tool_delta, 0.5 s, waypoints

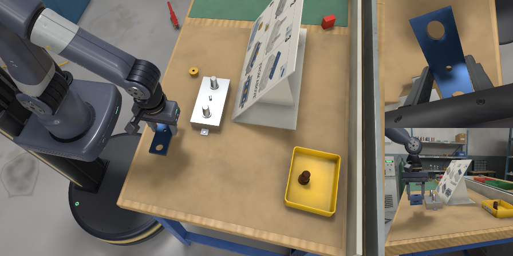R -186 726 418, 0 100 0, -97 0 25, 50. Base. Camera 1678, -13 86 49, 99 15 0

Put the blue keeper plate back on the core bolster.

R364416476500500500490 B500500500
